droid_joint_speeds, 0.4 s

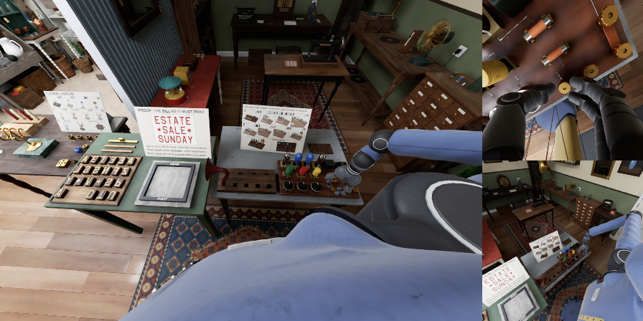R joints 80 101 -119 122 -55 -18 -104, 312 -645 72, 0 0 -100, -87 -48 0, 23, tips 0 -24 176, 15 22 178, -15 22 178. Torso joints 849. Base. Head -20 54. Camera 120 -36 878, 55 -19 -81, -34 -94 -1

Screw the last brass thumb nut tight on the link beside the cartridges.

[0.00, -0.01, 0.00, -0.01, 0.00, 0.00, 0.06, 0.90, 0.000, 0.010, 0.000, 0.000, -0.014, 0.000, 0.000, -0.013, 0.000, 0.000, 0.000, 0.000, 0.000, 0.00, 0.00]
